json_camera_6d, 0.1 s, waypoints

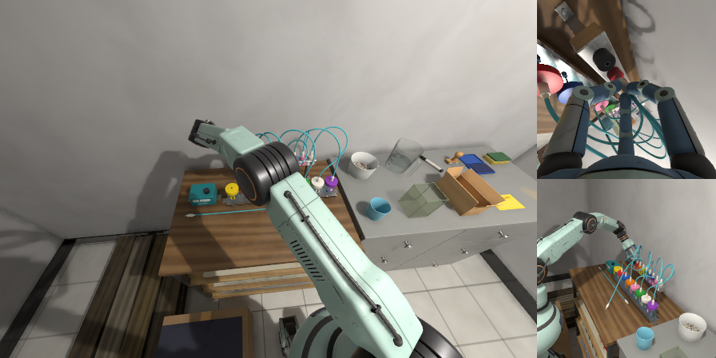R -88 -106 819, 50 16 85, 57 -80 -19, 8, tips 0 -16 147, 9 4 144, -10 4 144. Base. Head -6 50. Camera 1552, 0 -64 -76
{"arm": {"position": [-0.088, -0.106, 0.819], "rotation": [-0.649, -0.581, 0.491, 0.573, -0.798, -0.188], "gripper": 0.008, "thumb": [0.000, -0.016, 0.147], "index": [0.009, 0.004, 0.144], "middle": [-0.010, 0.004, 0.144]}, "base": [0.000, 0.000, 0.000], "head": [-0.105, 0.872]}

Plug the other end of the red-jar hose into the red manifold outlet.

{"arm": {"position": [-0.088, -0.097, 0.829], "rotation": [-0.649, -0.578, 0.494, 0.573, -0.799, -0.183], "gripper": 0.000, "thumb": [0.000, -0.016, 0.147], "index": [-0.004, 0.001, 0.138], "middle": [0.004, -0.001, 0.137]}, "base": [0.000, 0.000, 0.000], "head": [-0.117, 0.871]}
